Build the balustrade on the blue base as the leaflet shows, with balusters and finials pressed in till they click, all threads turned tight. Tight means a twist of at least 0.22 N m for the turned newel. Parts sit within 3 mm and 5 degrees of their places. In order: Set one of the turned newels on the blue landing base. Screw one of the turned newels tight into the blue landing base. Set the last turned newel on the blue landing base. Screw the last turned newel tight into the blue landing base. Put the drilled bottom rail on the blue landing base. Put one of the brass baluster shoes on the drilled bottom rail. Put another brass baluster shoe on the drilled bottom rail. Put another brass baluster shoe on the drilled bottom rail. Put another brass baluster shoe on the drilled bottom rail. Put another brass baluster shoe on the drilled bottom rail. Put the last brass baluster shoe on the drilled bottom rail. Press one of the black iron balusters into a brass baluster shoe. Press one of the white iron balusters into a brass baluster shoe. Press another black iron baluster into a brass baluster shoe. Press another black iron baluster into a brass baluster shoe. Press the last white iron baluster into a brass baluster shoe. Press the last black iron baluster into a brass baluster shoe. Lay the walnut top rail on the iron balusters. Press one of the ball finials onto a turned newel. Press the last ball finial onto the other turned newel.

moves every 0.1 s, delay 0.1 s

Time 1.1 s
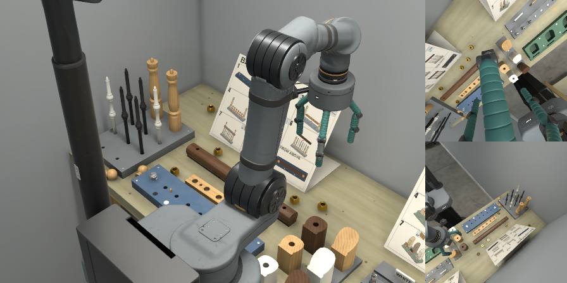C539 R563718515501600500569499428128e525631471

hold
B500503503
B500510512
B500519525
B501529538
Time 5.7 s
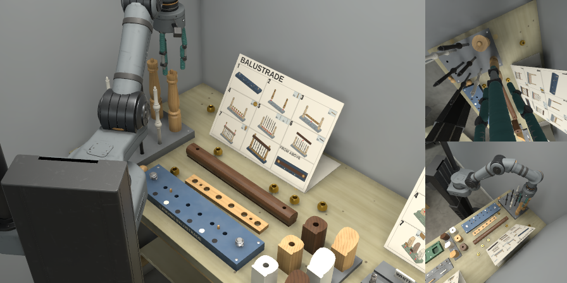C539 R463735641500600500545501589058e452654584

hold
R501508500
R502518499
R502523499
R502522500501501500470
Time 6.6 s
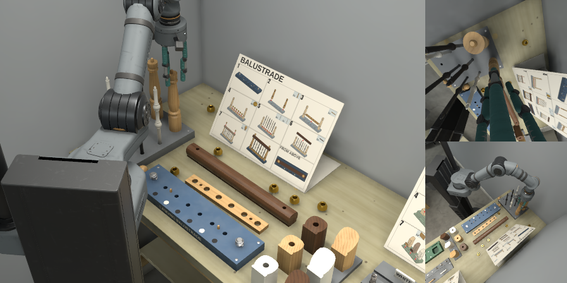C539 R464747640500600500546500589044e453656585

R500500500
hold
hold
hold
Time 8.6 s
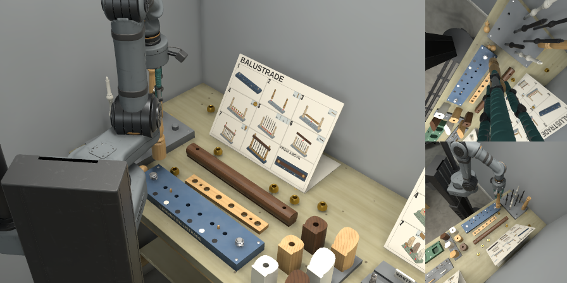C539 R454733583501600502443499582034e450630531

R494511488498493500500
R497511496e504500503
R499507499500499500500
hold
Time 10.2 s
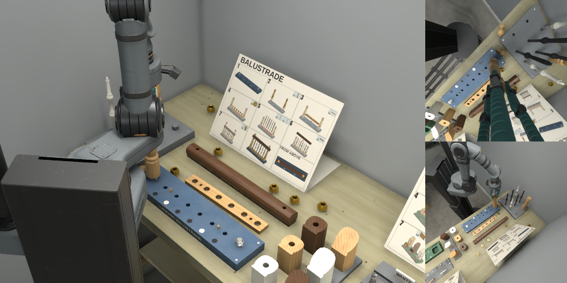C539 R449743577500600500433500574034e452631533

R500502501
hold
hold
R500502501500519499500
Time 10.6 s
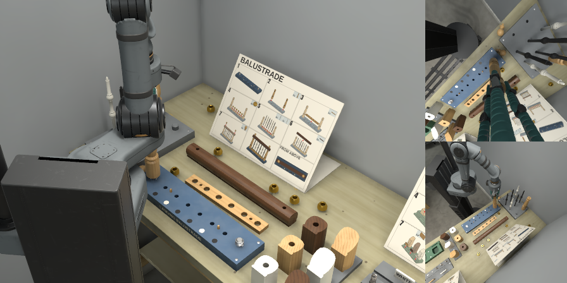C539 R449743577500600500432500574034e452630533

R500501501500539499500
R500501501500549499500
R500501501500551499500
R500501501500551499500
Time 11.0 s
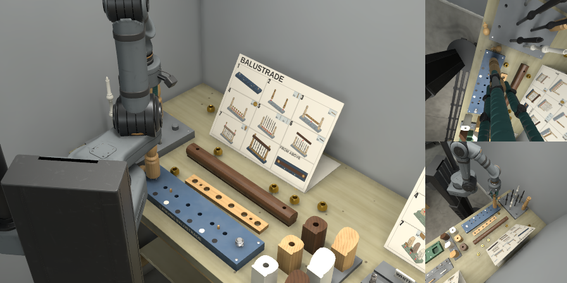C539 R449743577501600500483500599034e451630533

R500501501500551499500
R500501501500552499500
R500501501500551499500
R500501501500551499500
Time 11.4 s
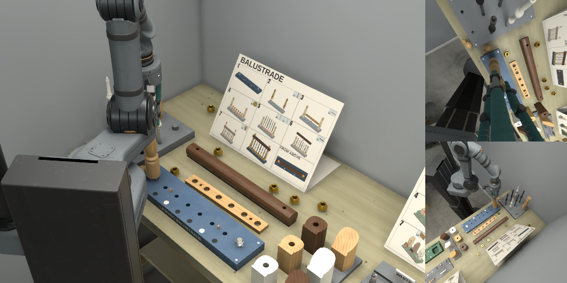C539 R449743577500600500557500582034e447630533

R500501501500551499500
R500501501500552499500
R500501501500552499500
R500501501500551499500
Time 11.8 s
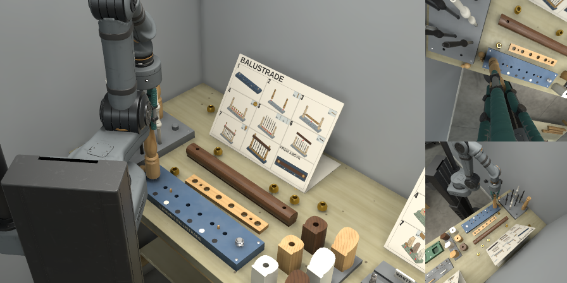C539 R449743577500600500598500519034e443630534

R500501502500551499500
R500501502500551499500
R500501502500551499500
R500501502500551500500
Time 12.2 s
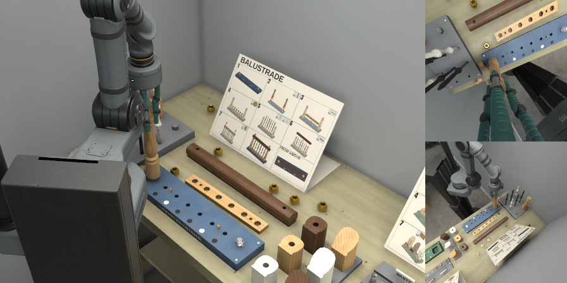C539 R449744577500600500583500445034e439630535

R500501502500551500500
R500501502500552499500
R500501502500552499500
R500501502500551500500
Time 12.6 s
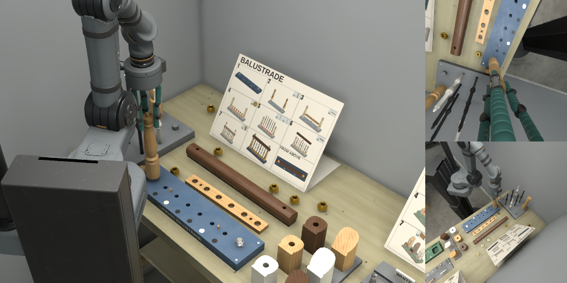C539 R449744577500600500511500401034e433630537

R500501502500551500500
R500501502499551500500
R500502502499552500500
R500502503500551499500
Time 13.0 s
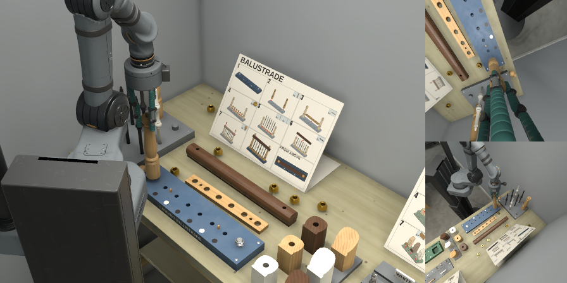C539 R449744576500600500446500416034e431630538

R500502503500551499500e484502509
R500502503500551499500
R500502503500551499500
R500502503500551500500
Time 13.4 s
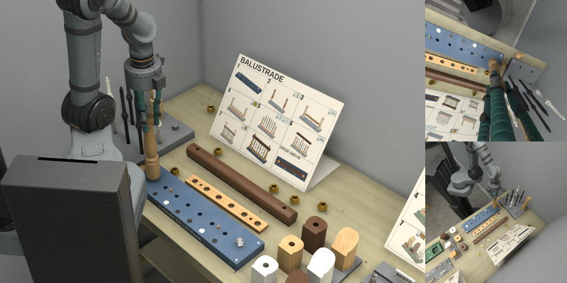C539 R449744576500600500403500477034e425631541

R500502503500548500500e490503505
R500502503500532500500
R500502503500514499512
R500502503500497500500
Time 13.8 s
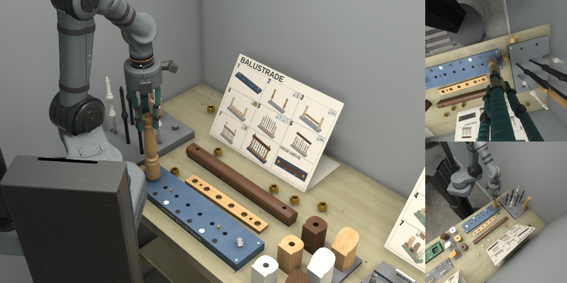C539 R449744576500600500406500534034e422632542

R500501502500482500500
R500500500500466500500
R500499499500453500500
R500500499500448500500
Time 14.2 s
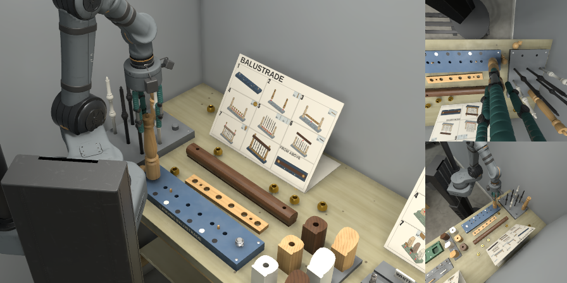C539 R449745577500600500400500499046e423632543

R500500500500446500500
R500500500501446501500
R500500500501447501500e502500500
R500500500500446500500
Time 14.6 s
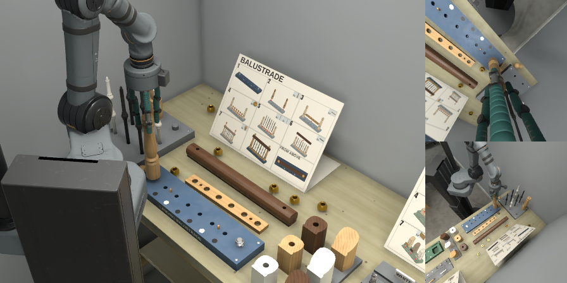C539 R449745577500600500432500427046e424631542

R499500500500446500500
R500500500500447500500e501500500
R501500500500447501500
R500500500500446501500e500500501
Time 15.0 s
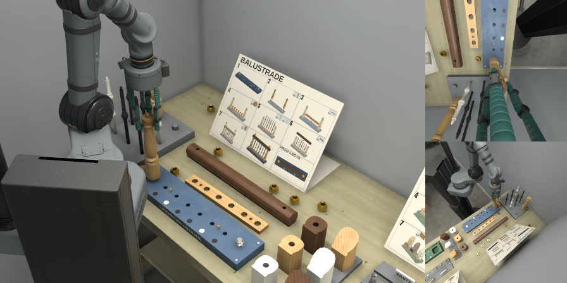C539 R449745577500600500506500400046e425631542

R500500500500446500500
R500500500500446500500e499500500
R501500500500446500500
R500500500500446500500e500500500
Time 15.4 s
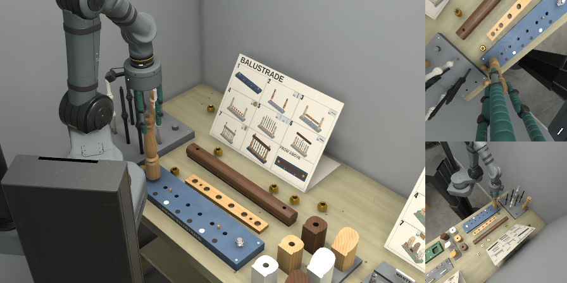C539 R449745577500600500577499436046e425631542

R500500500500446501500
R500500500500446501500e500500501
R501500500500447500500
R500500500500446500500e498500500
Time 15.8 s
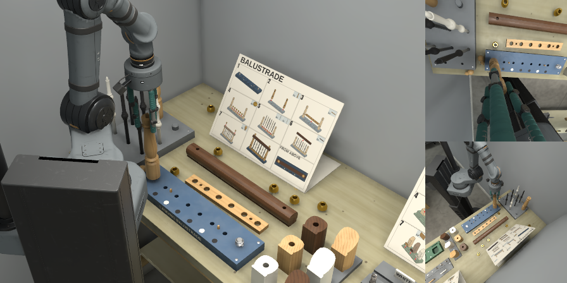C539 R449745577501600500598499522046e425631542

R500500500500446500500
R499500500500446500500e499500500
R500500500500446500500
R500500500500446501500e499500500
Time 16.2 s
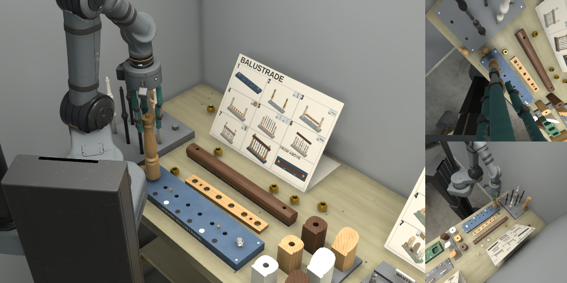C539 R449745577501600500559499580046e425631542

R500500500500446501500
R500500500500446500500e499500500
R501500500500447500500
R500500500500449500500
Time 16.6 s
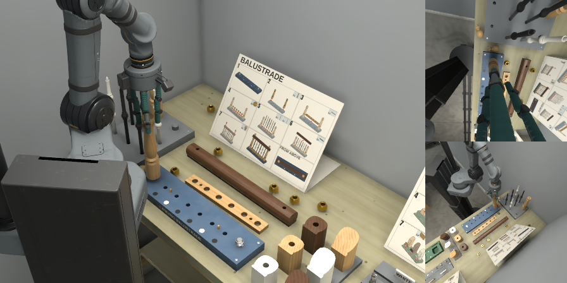C539 R449745577501600500482500598046e425631541

R500500500500455500482
R500500499500471500500e508499496
R500500499500488500500
R500500499500497500500
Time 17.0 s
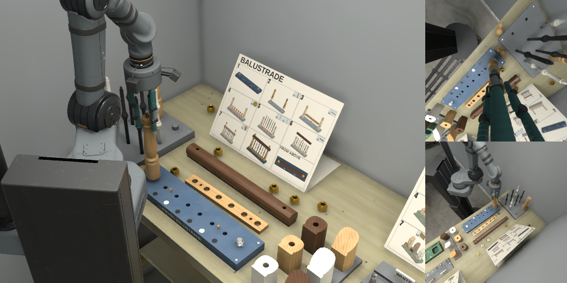C539 R449745577501600500433501575036e427631540

R500500501
hold
hold
R500500502501520500500
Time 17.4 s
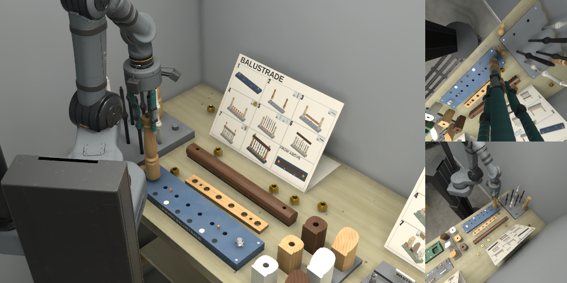C539 R449745576501600500432501574034e428630540

R500501502501539500500
R500501503501548500500
R500501503500551500500
R500501503500553500500
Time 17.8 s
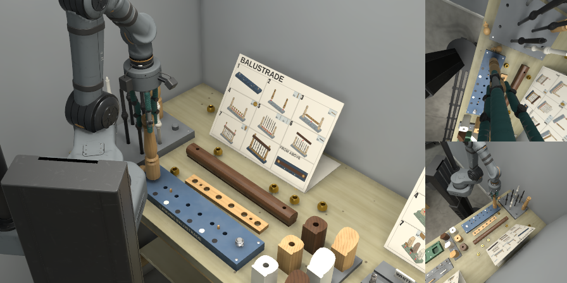C539 R449745576501600500481500598034e427631541

R500501503500553500500e492502504
R500501503500553500500
R500501503500553499500
R500501503500553499500
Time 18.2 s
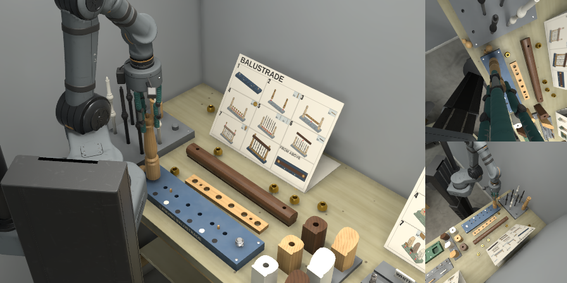C539 R449745576500600500556500583034e424631542

R500501503500552499500
R500501503500553499500
R500501503501553499500
R500501503501553499500
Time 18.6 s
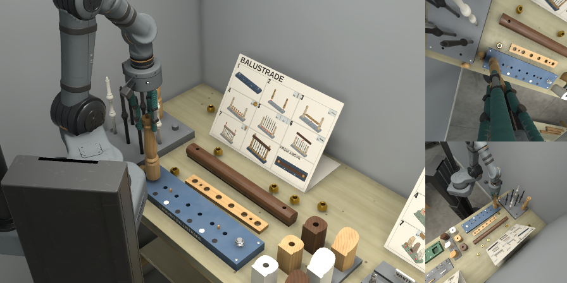C539 R449745576500600499598500520034e423632543

R500501503500552500500
R500501503500553500500
R500501503500553499500
R500501503500553499500
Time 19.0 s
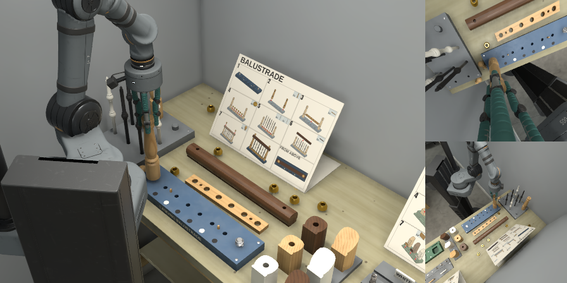C539 R449745576500600499584500446034e422632544

R500501503500553499500
R500501503500552499500
R500501503500553499500
R500501503500553499500
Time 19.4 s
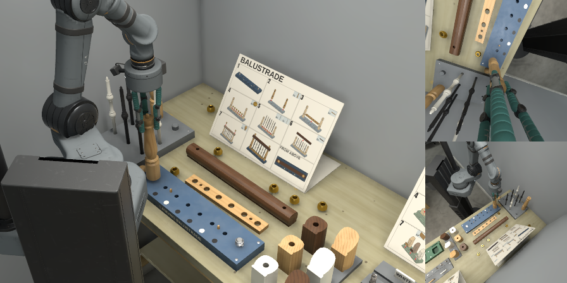C539 R449746576500600499523500403034e421633544

R500501503500553499500
R500501503500553499500
R500501503500553499500
R500501503500553499500
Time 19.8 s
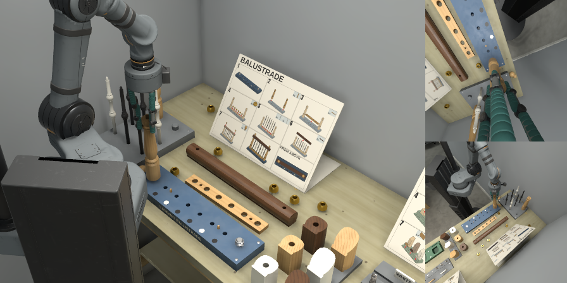C539 R449746576500600500439500420034e421633544

R500501503500553499500
R500501503500552499500
R500502503500552500500
R500502503500552500500
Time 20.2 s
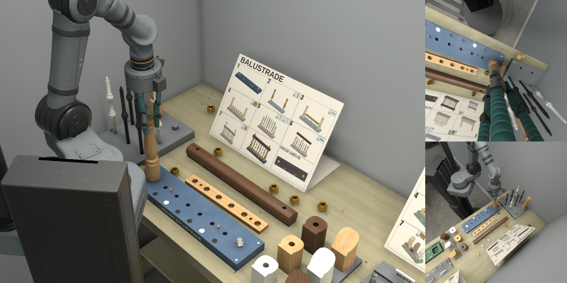C539 R449746576500600500401500485034e420634544

R500502503500550499500
R500501503500534499500
R500501503500516500512
R500501503500498500500
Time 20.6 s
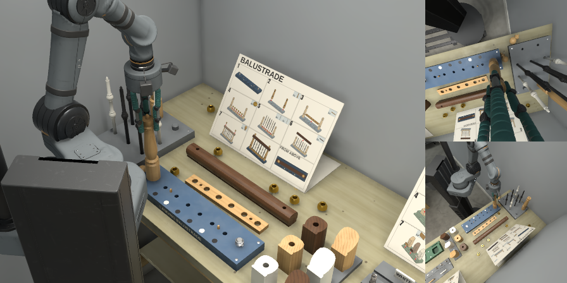C539 R449746576500600500406500533034e420634543

R500501503501483500500
R500501501501467500500
R500500499500454500500
R500500499500448500500
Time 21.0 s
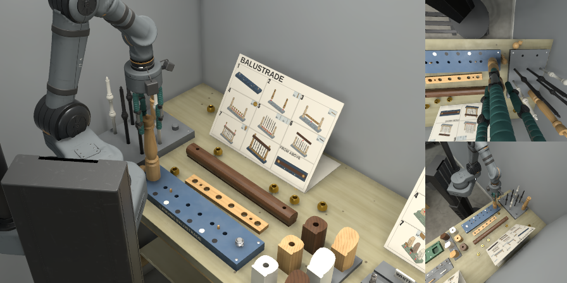C539 R449746577500600501400500499046e420634544

R500500500500446500500
R500500501500446500500
R500500500500446500500
R500500499500447501500e499501500
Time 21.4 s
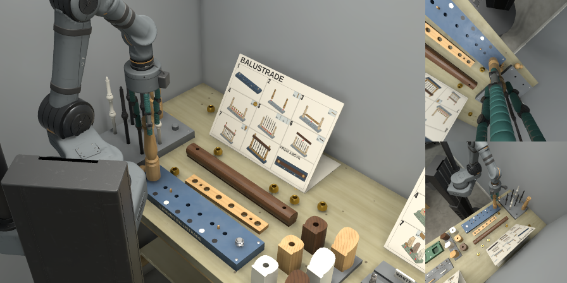C539 R449746577501600500440500420046e421633544

R500500500500447501500
R499500500501446500500
R500500500501446500500
R501500500500446500500
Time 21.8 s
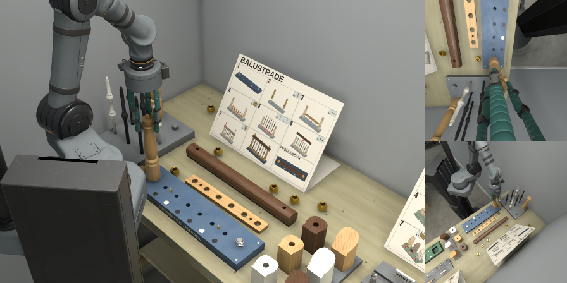C539 R449746577500600500507500400046e421633544

R501500500500446500500
R500500500500446500500
R500500500500447500500
R500500500500447500500
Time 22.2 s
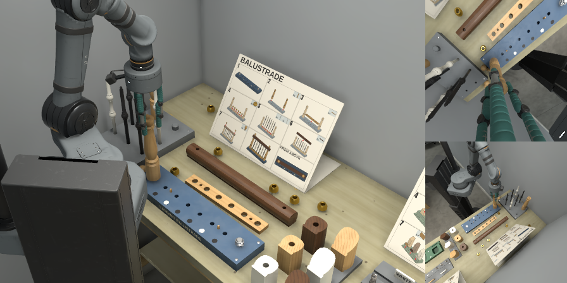C539 R449746577501600500577500437046e421633544

R500500499500446501500
R500500499500447501500
R500500500500447500500
R500500500500446500500
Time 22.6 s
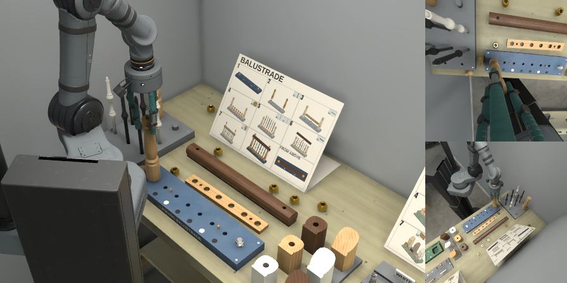C539 R449746577500600500599500512046e423632544

R500500500500447500500
R500500500500447500500
R501500500500446500500
R500500500500446500500e500500500
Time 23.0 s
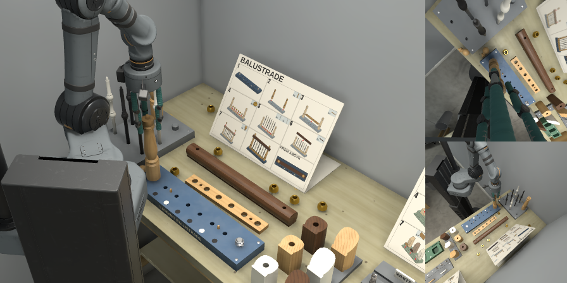C539 R449746577501600500559499581046e424631543

R500500500500447500500
R499500500500446500500
R500500500500447500500
R501500500500452501500e502500499
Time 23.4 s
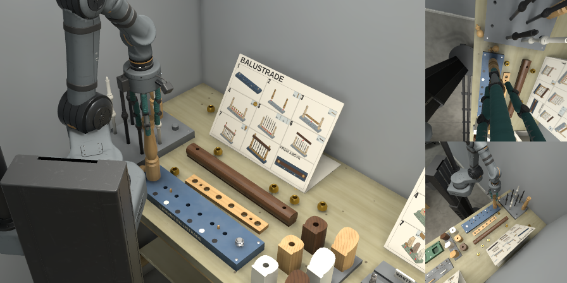C539 R449746577501600500482500598046e425631543

R501500500500457501482e505499498
R499500500500471500500
R500500499500486500500
R500500499500495500500
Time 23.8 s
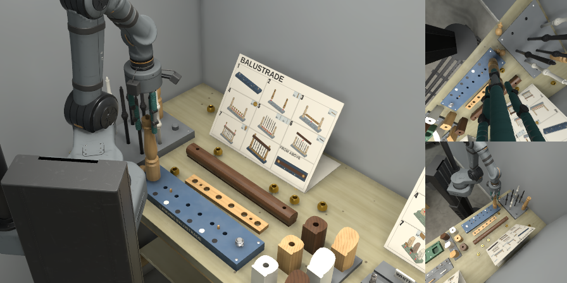C539 R449746577501600500434500575039e427631542

hold
hold
hold
hold
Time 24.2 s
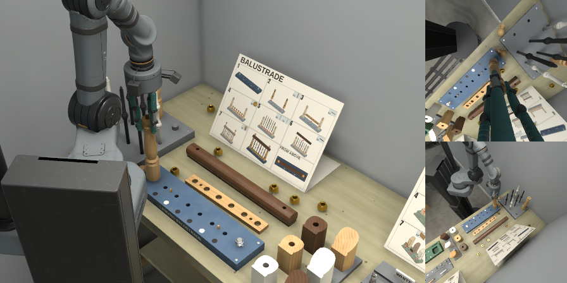C539 R449746576501600500432500573034e428631541

hold
R500500502500520500500
R500500502500540500500
R500500502500548500500
R500500503500551500500
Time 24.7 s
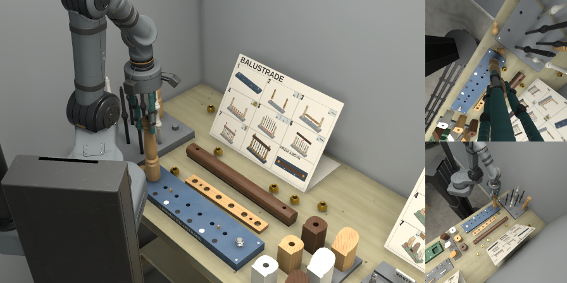C539 R449746576500600500456500590034e427631542

R500500503500553500500e489503506
R500500503500553500500
R500500503500552499500
R500500503500552499500
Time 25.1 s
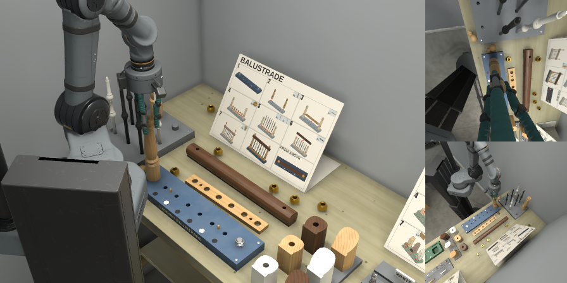C539 R449747576500600500530500595034e424632544

R500500503500553499500
R500500503500553499500
R500500503500552499500
R500500503500552500500
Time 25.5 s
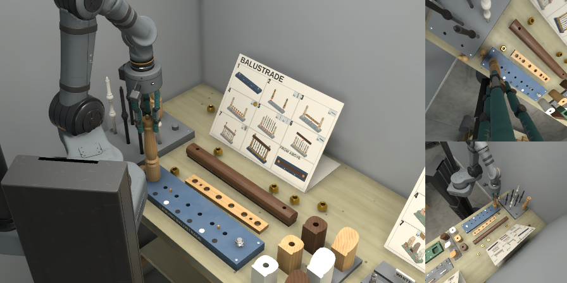C539 R449747576500600499588500547034e423632544

R500500503500552500500
R500501503500553500500
R500501503500553499500
R500501503500552499500
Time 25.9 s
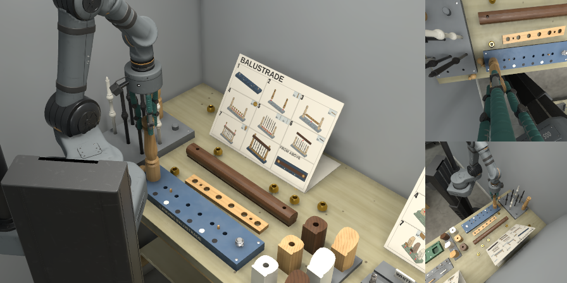C539 R449747576500600499596500472034e422633544

R500501503500552499500
R500501503500553500500
R500501503500552500500
R500501503500552499500
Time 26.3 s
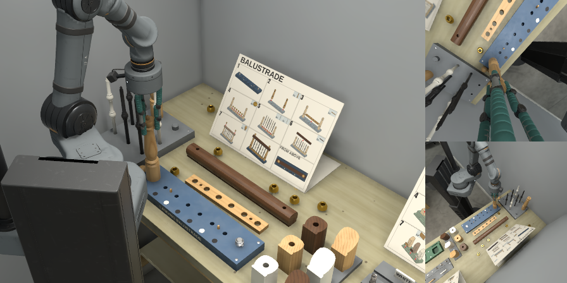C539 R449747576500600499549500413034e422633545

R500501503500553499500
R500501503500553499500
R500501503500552499500
R500501503500552499500
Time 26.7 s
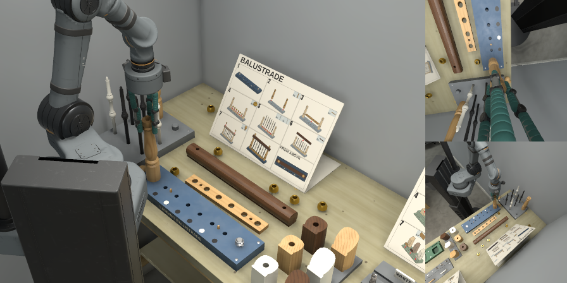C539 R449747576500600500464500407034e421634544

R500501503500552499500
R500501503500553499500
R500501503500553500500
R500501503500552500500
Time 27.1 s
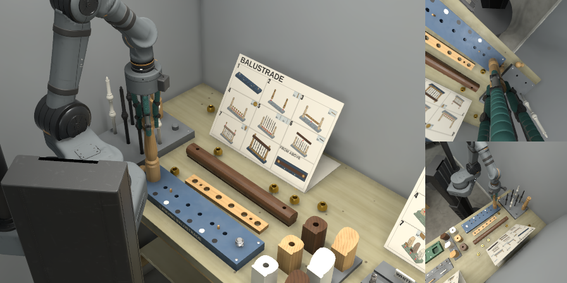C539 R449747576500600500414500449034e421634544

R500501503500552499500
R500501503500550499500
R500501503500534500500
R500501503500515500512
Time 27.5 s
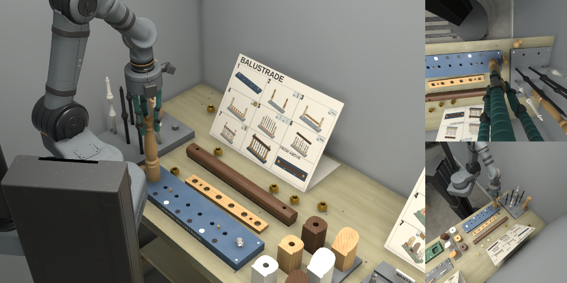C539 R449748576500600500403500522034e420635544

R500501503500498500500
R500500503500484500500
R500500501500468500500
R500500499501456500500
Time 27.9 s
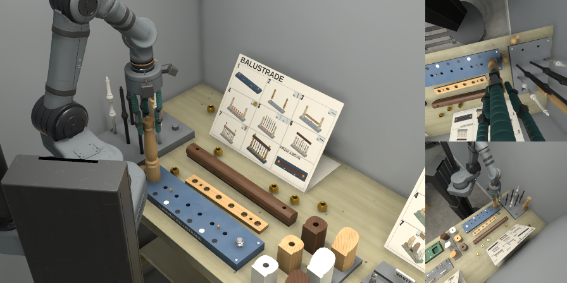C539 R449748577500600500403500524046e420635544

R500500499501451500500
R500500500500450500500
R500500501500451500500e499502500
R500500500500451500500
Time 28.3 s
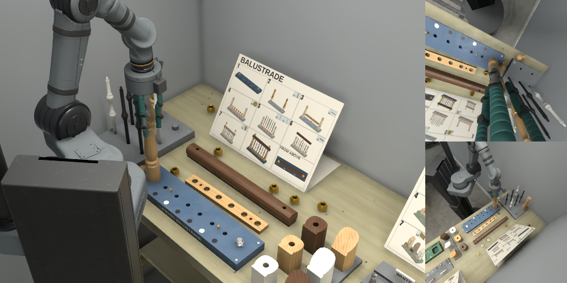C539 R449748577501600500411501455046e421634544

R500500499500450500500
R500500499500450500500
R501500501500450500500
R501500501500450500500
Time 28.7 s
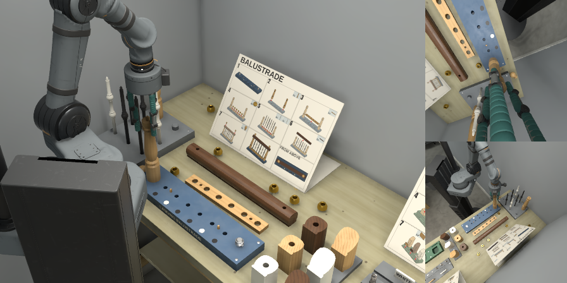C539 R449748577501600500466500406046e421634544

R499500500500450501500
R499500499500451501500
R500500500500451500500
R501500500500451500500
